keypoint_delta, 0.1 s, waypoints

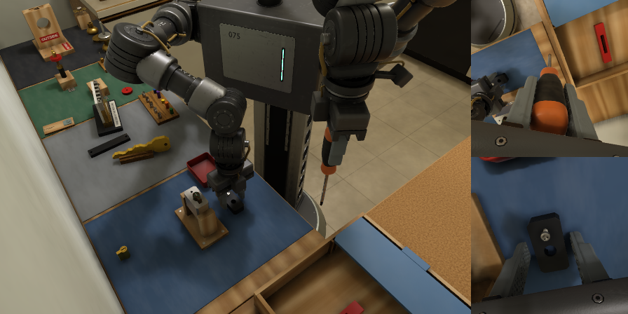R -42 762 579, 0 100 0, 81 0 58, 47. L 147 439 431, 0 100 0, 0 0 -100, 29. Base. Camera 1689, -3 72 69, 100 4 0

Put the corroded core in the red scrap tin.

R499456500500500500500500500 L500500500500499530500499472 B500500500
